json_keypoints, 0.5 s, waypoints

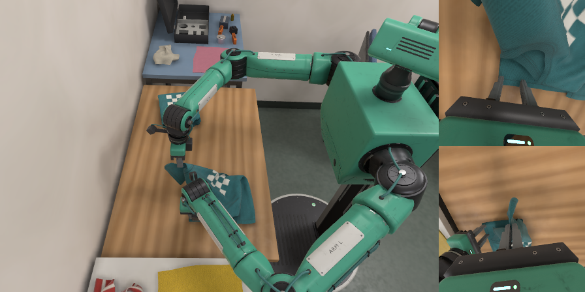R 658 9 150, 0 9 -100, 0 -100 -9, 3. L 591 152 27, 0 -14 -99, -100 1 0, 36. Base. Camera 570 647 999, -5 -65 -76, -100 2 5
{"right": {"points": [657.1, -2.2, 269.4, 657.7, 20.5, 151.0, 657.6, -2.5, 148.9]}, "left": {"points": [591.4, 169.0, 145.7, 562.9, 152.2, 27.0, 619.2, 151.6, 26.9]}, "base": [0.0, 0.0, 0.000]}

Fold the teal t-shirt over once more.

{"right": {"points": [657.2, -2.2, 269.5, 657.8, 19.0, 150.9, 657.7, -0.9, 149.0]}, "left": {"points": [591.7, 163.3, 133.1, 563.2, 151.0, 13.9, 619.6, 150.5, 13.8]}, "base": [0.0, -0.1, 0.000]}
